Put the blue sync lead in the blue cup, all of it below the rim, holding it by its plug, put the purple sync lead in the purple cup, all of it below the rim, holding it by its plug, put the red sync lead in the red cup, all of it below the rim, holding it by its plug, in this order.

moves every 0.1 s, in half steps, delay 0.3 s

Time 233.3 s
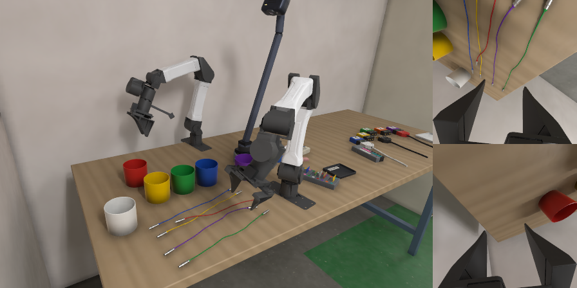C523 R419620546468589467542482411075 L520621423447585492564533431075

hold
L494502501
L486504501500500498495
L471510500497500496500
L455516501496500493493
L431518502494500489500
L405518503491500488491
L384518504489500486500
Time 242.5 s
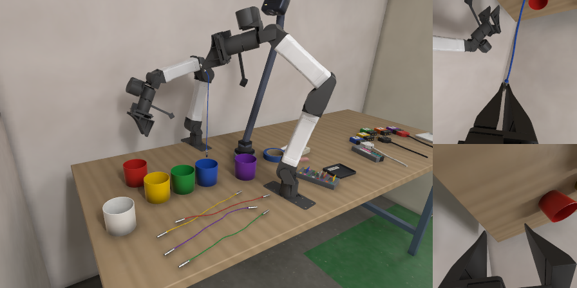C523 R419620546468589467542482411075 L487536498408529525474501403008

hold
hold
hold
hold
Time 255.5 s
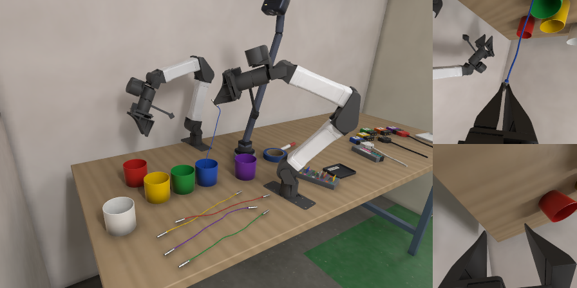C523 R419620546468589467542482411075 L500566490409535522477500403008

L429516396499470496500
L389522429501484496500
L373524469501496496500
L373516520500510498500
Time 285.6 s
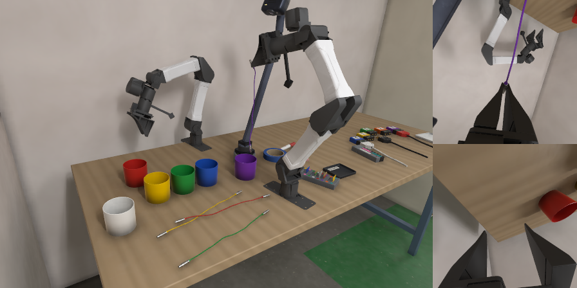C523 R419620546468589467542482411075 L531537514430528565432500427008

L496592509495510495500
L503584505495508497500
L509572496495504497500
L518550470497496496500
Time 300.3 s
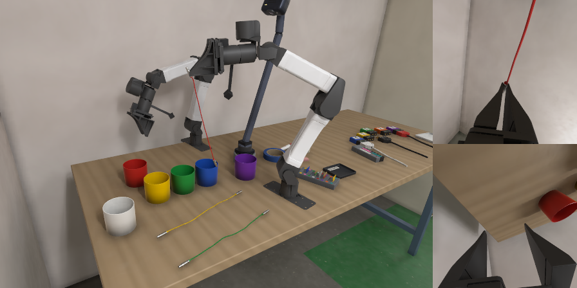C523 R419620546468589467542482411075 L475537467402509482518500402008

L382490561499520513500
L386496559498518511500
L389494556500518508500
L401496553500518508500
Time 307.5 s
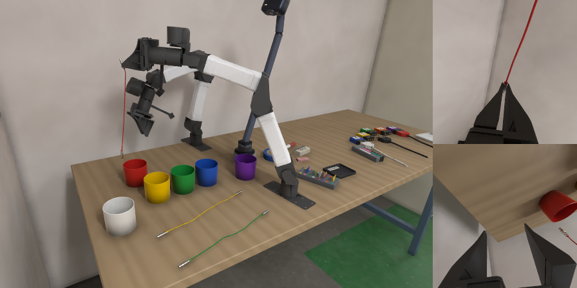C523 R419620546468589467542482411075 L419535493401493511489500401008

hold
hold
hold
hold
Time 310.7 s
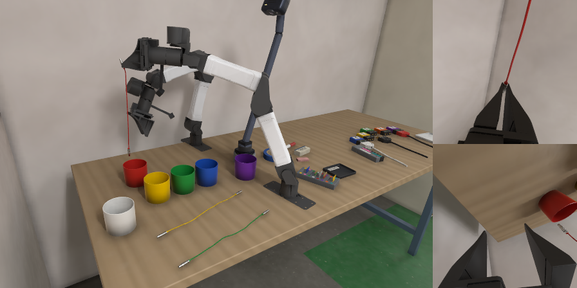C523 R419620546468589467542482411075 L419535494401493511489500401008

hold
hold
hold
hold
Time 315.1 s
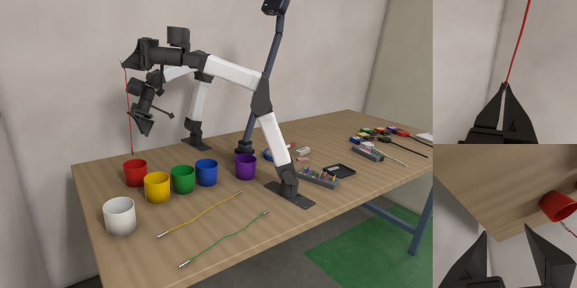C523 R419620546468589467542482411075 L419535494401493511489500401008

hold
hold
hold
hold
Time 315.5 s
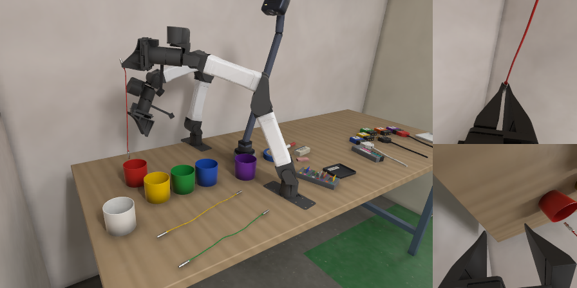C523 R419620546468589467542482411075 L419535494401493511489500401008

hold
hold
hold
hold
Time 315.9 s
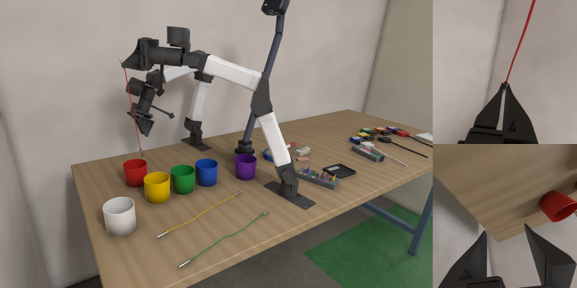C523 R419620546468589467542482411075 L419535494401493511489500401008

hold
hold
hold
hold
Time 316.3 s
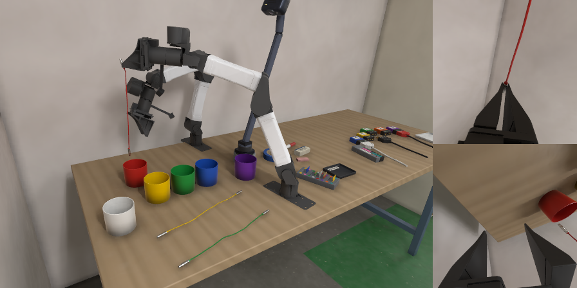C523 R419620546468589467542482411075 L419535494401493511489500401008

hold
hold
hold
hold
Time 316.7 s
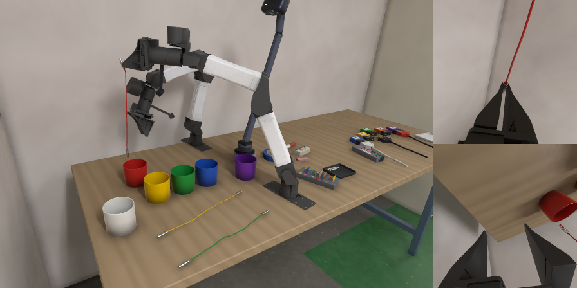C523 R419620546468589467542482411075 L419535494401493511489500401008

hold
hold
hold
hold
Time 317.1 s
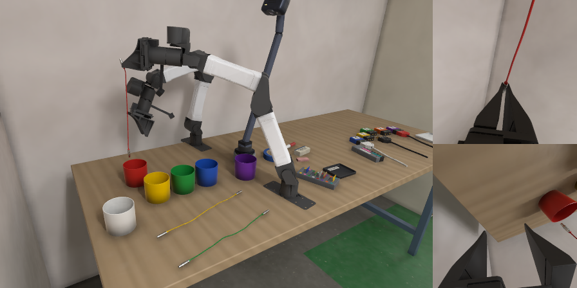C523 R419620546468589467542482411075 L419535494401493511489500401008

hold
hold
hold
hold
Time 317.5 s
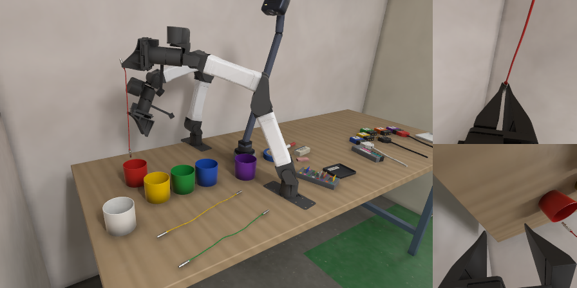C523 R419620546468589467542482411075 L419535494401493511489500401008

hold
hold
hold
hold
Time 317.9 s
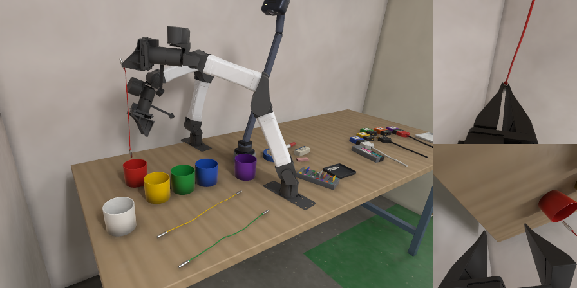C523 R419620546468589467542482411075 L419535494401493511489500401008

hold
hold
hold
hold
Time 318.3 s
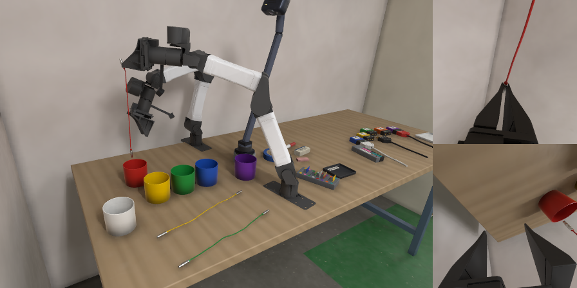C523 R419620546468589467542482411075 L419535494401493511489500401008

L497504507
L501516506498502492500
L506534507497504486500
L508560509498504482500
L510582510498502480500
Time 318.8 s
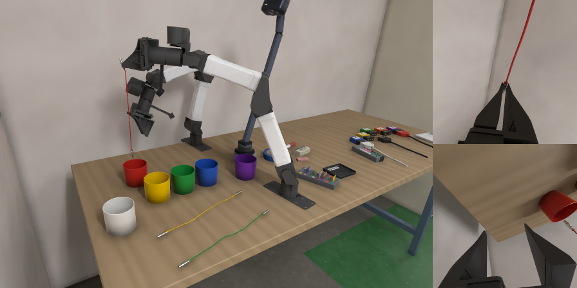C523 R419620546468589467542482411075 L419535494401493511489500401008

L512592508498502480500
L512580508499502486500
L514560507499502494500
L519542504500502498500
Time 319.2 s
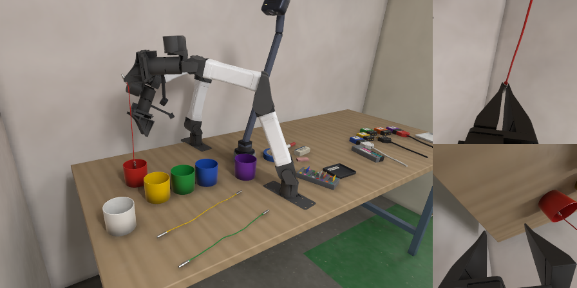C523 R419620546468589467542482411075 L420550494401508512488500401008

L540522488500500500500
L565510468502500500500
L585500446502498500500
L587494419500496500500
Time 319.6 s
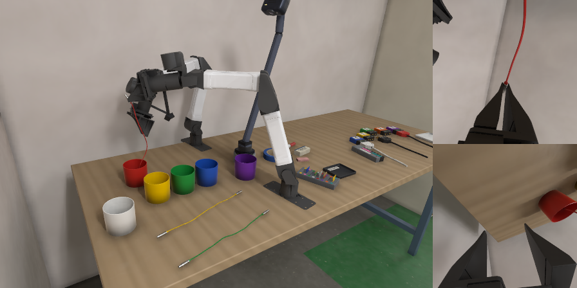C523 R419620546468589467542482411075 L422565494402517512488500401008

L571498397500494500500
L547506384500492500500
L498514384500492500500
L454514395498494500500
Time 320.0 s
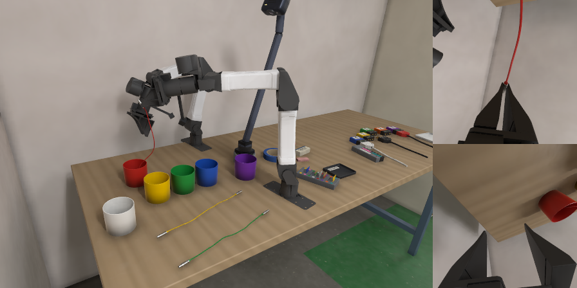C523 R419620546468589467542482411075 L437567482402518510490500401008

L408512413
L378508435498498502500
L368510476500500502500
L373516518500502500500
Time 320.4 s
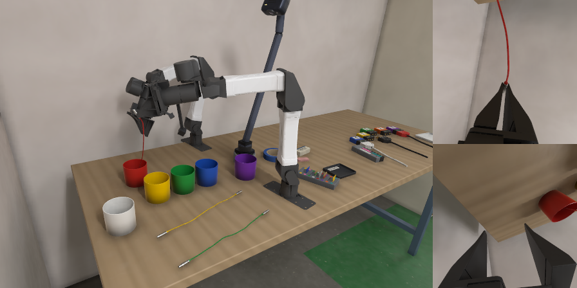C523 R419620546468589467542482411075 L434570461402520505495500400008

L387522564500504498500
L408530607500506498500
L437536638501508496500
L463538649501508496500
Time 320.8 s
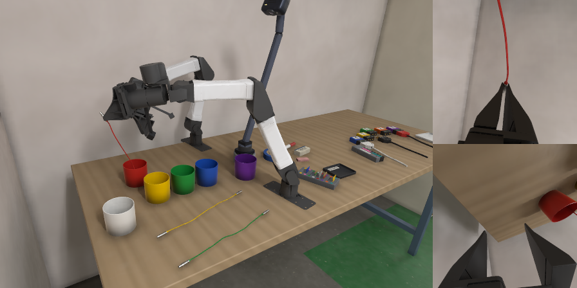C523 R419620546468589467542482411075 L410571459402517505494500400008

L490536647500508490500
L512536638499506486500
L545532617499506486500
L575534597500504488500
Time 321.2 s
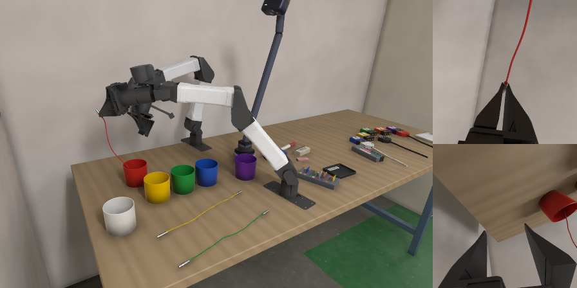C523 R419620546468589467542482411075 L399576485402519510489500401008

L611530554500502488500
L630510508500500492500
L624492456501498496500
L601490416500496500500
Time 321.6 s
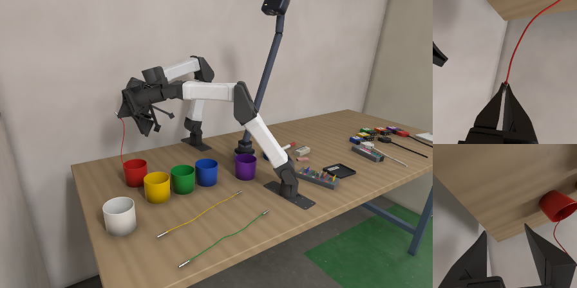C523 R419620546468589467542482411075 L409585506405530514485500401008

L556502384500494500500
L512518371499492496500
L456526385499492494500
L416528411499494494500
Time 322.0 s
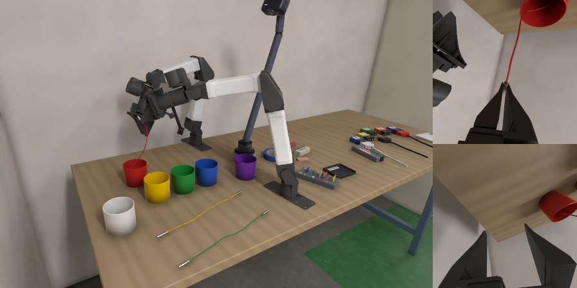C523 R419620546468589467542482411075 L431586496407534513486500401008

L382530451
L372532492
L385534538499504496500
L410534578501506496500
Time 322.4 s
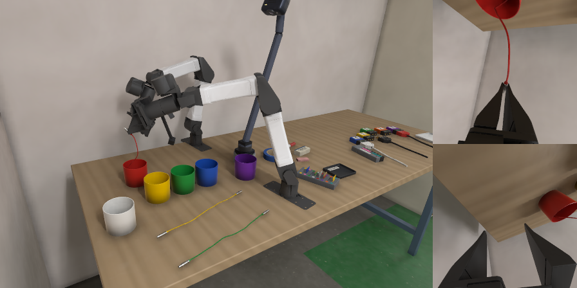C523 R419620546468589467542482411075 L421590476407536508492500400008

L458540615500506492500
L507546631500508488500
L556544621498508482500
L589538594498506480500
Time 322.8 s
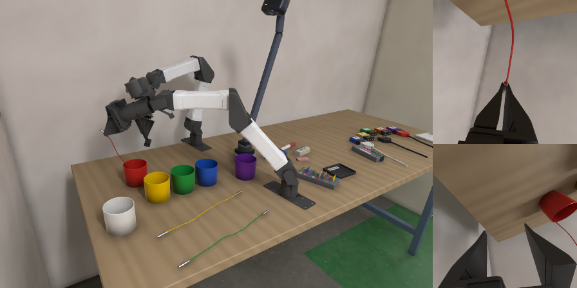C523 R419620546468589467542482411075 L400594485407536510490500401008

L620528547498502482500
L628510504498500490500
L608502451499496494500
L576504413501492496500
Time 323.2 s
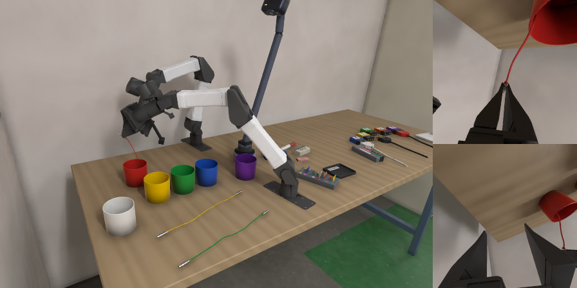C523 R419620546468589467542482411075 L412605506414549513485500401008

L529514384501492494500
L485524377498492492500
L437526401498494490500
L401528439498496490500
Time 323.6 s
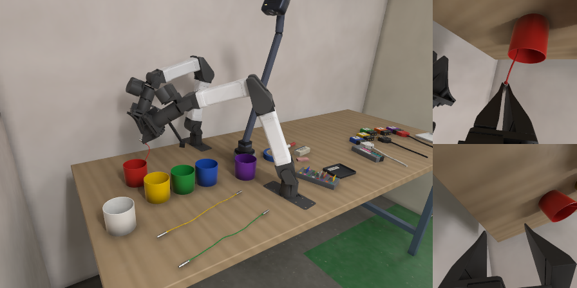C523 R419620546468589467542482411075 L430608495417554511487500401008

L387532489499500494500
L402538539
L450546584500506488500
L504548605498506482500
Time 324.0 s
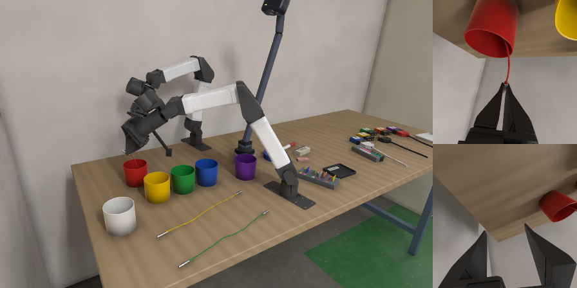C523 R419620546468589467542482411075 L416611479418557507491500400008

L555542578497506476500
L577534529497502478500
L574534483498498480500
L551526461499496484500
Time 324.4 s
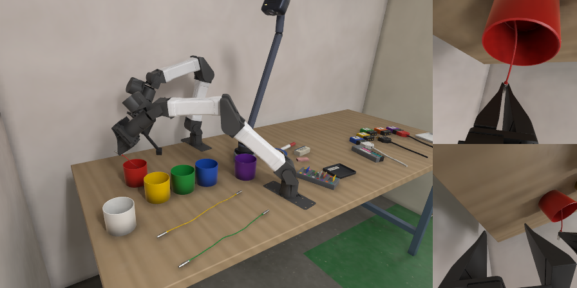C523 R419620546468589467542482411075 L409618494423563509488500401008

L518520468500498490500
L503522483500498492500
L496524493499500486500
L493528495498500480500
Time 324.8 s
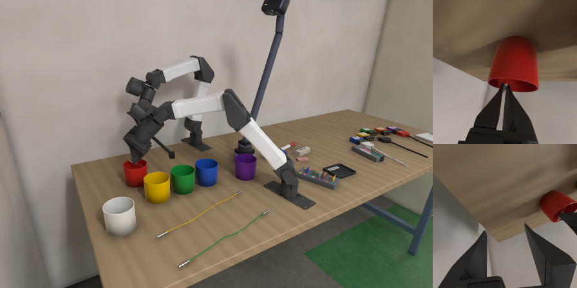C523 R419620545468589467542482411075 L421628492433574508488500401008

L497528496498500482500
hold
hold
hold
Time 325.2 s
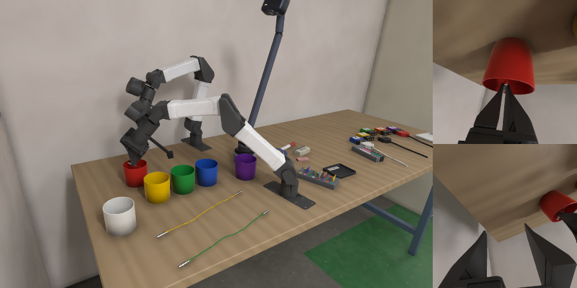C523 R419620546468589467542482411075 L420629491439579508488500401008

L499512496500500498510
hold
hold
hold
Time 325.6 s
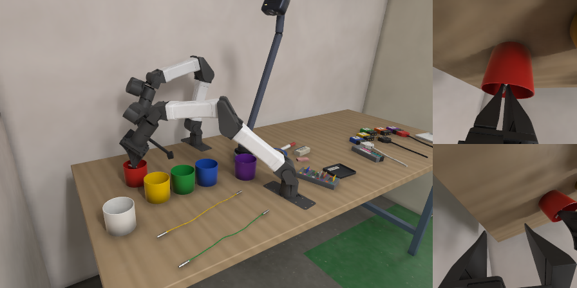C523 R419620546468589467542482411075 L421631491441581507488500401010

L499510496
L501502496
L504490497
L512472498
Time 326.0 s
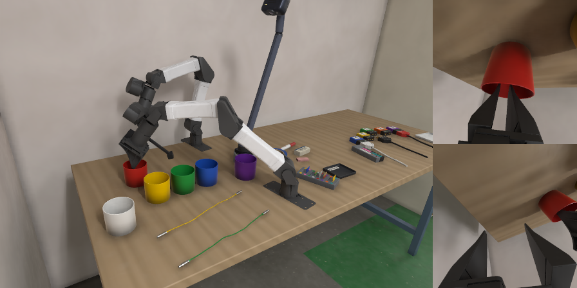C523 R419620546468589467542482411075 L421631491441581507488500401018

L522452496500500498507
L543432491
L559408488500500502519
L574398491
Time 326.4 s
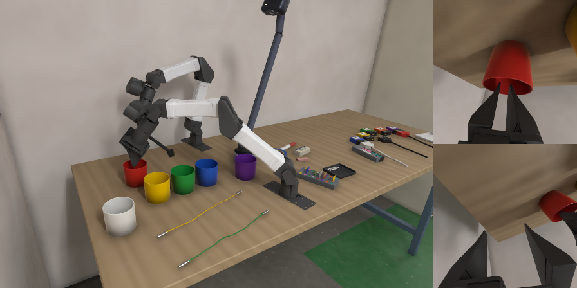C523 R419620546468589467542482411075 L422628491442581507488500401018

L578404492499500506529
L578428490
L567452488500500500514
L551474491
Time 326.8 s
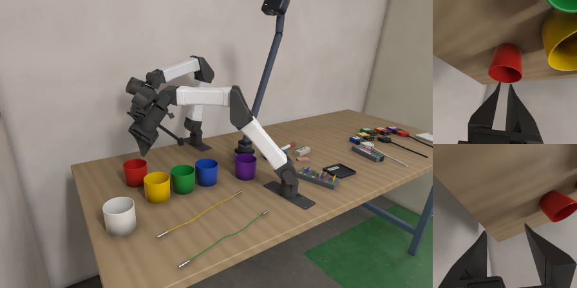C523 R419620546468589467542482411075 L434614490443582507488500401024

L536484495500500498500
L522490496
L514490497
hold
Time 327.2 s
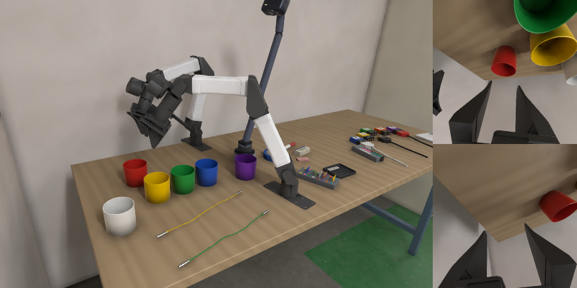C523 R419620546468589467542482411075 L444606488442581507488500401050

hold
hold
hold
hold
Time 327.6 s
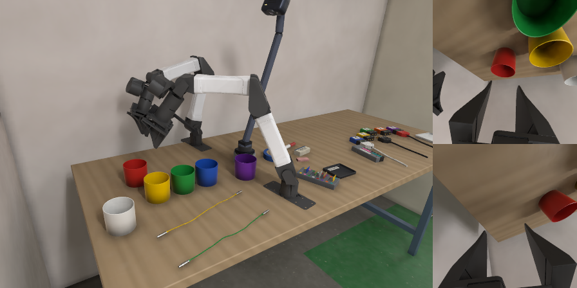C523 R419620546468589467542482411075 L446606488442581507488500401050

hold
hold
hold
hold
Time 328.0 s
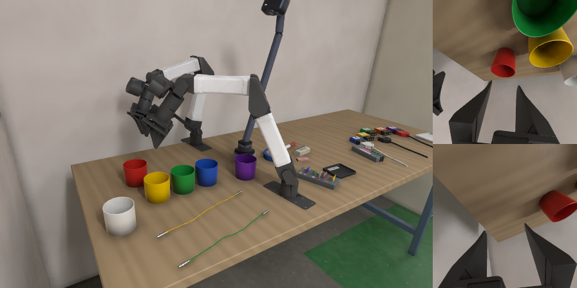C523 R419620546468589467542482411075 L446606488442581507488500401050

hold
hold
hold
hold
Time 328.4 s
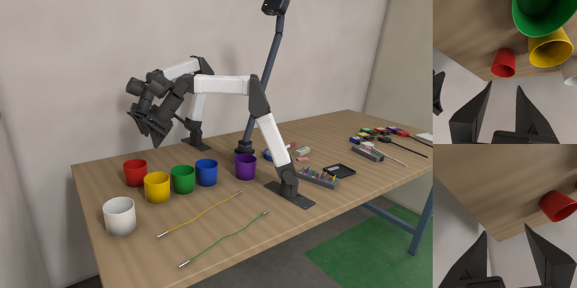C523 R419620546468589467542482411075 L446606488442581507488500401050

done
